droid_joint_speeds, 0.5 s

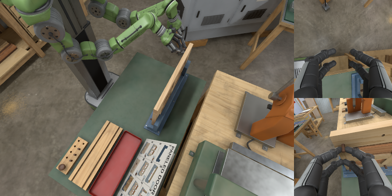R joints -50 7 51 61 115 86 -63, 600 179 277, 86 8 -50, -1 -99 -17, 4, tips 18 -9 146, 18 12 146, -18 6 145, -18 -5 145. L joints 20 -24 77 66 128 124 -68, 496 391 169, 26 25 -93, 97 -7 25, 35, tips 19 25 146, 18 -26 147, -18 -26 147, -18 25 147. Torso joints 687. Base. Camera 712 -497 972, -19 38 -91, 88 47 1

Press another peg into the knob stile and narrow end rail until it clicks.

[0.00, 0.00, 0.00, 0.00, 0.00, 0.01, 0.00, 0.91, 0.000, -0.026, 0.009, 0.000, 0.035, 0.013, 0.000, 0.030, 0.012, 0.000, -0.030, 0.012, 0.00, 0.00, 0.00, 0.00, 0.00, 0.00, 0.00, 0.73, 0.000, 0.000, 0.000, 0.000, 0.000, 0.000, 0.000, 0.000, 0.000, 0.000, 0.000, 0.000, 0.000, 0.000, 0.000, 0.000]
